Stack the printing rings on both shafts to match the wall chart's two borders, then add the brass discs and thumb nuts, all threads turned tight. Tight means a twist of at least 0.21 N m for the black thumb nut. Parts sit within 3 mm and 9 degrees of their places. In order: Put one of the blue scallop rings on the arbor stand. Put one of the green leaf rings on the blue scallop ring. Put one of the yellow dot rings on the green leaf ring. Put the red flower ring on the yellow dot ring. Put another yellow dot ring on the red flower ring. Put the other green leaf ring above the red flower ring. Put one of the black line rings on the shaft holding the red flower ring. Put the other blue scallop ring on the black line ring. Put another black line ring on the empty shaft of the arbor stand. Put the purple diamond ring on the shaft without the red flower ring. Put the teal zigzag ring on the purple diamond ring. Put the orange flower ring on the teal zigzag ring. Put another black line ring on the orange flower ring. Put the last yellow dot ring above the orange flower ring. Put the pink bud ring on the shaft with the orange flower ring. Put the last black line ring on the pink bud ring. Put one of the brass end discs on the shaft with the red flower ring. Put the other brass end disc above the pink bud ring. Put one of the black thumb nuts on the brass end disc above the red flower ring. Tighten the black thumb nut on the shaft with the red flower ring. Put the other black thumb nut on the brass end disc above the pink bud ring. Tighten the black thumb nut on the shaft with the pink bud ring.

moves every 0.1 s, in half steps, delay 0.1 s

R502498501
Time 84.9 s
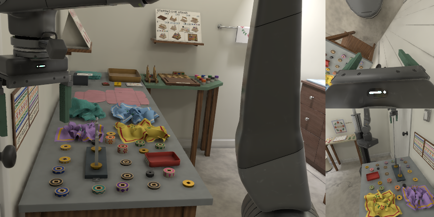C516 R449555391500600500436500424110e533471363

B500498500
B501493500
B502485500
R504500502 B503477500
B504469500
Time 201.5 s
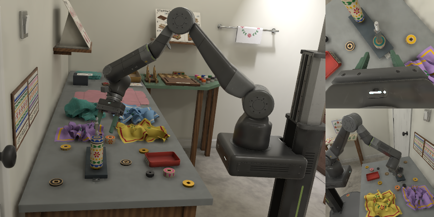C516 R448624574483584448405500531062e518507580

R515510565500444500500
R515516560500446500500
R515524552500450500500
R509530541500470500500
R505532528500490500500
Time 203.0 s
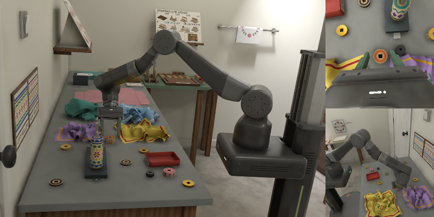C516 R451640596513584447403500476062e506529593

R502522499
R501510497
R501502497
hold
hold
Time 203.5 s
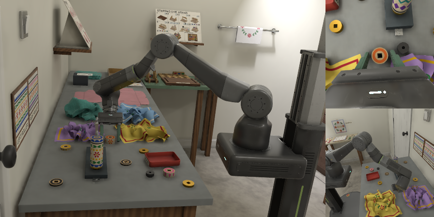C516 R451645596513584447403500476062e505533593

R502498499500500500471
hold
hold
hold
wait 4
R501478497
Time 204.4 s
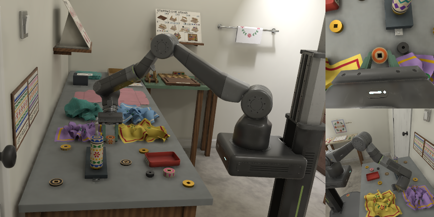C516 R451645596513584447403500476043e505533593

R502454493
R498430480
R493418466
R491414454
R491416446500502500500
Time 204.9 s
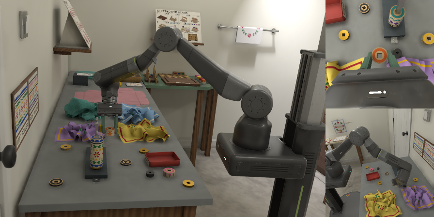C516 R450632592513584447403500476043e509524590

R490416444
R488418445500502500500
R488420443
R488422439500502500500
R487432433
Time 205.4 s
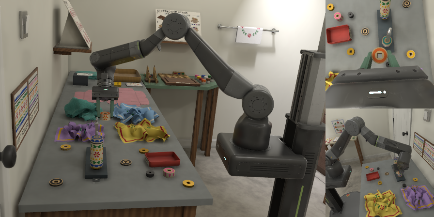C516 R447610577512584447402500478043e515511580

R485450429498502501500
R488480437
R491504453500502500500
R496512474
R501510491
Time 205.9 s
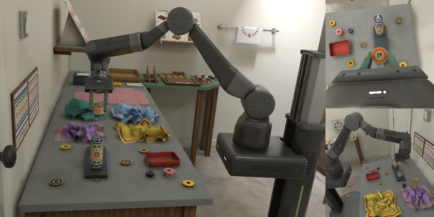C516 R443600560511584447402500480043e517507571

hold
hold
hold
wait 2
R500500500
hold
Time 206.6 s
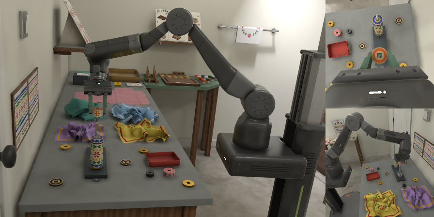C516 R443601559511584447402500480043e517507571

hold
hold
R503512501
R503526501
R503532501
R502530499
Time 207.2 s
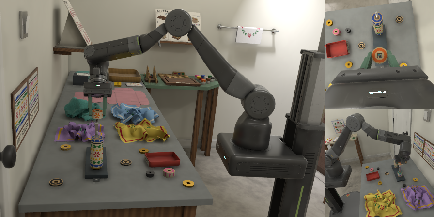C516 R443605560511584447402500480043e516509571

R502532499
R502536499
R502544499
R502556499
R502560499
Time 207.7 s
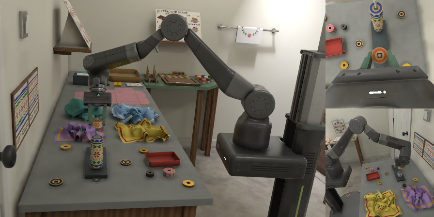C516 R443615560511584447402500480043e512513571

R502556499
R502540499
R502524499
R502508499
hold
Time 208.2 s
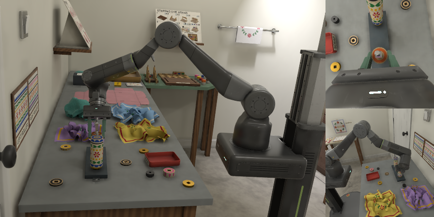C516 R443628560511584447402500480043e508520572

hold
R502498499500500500519
hold
hold
hold
hold
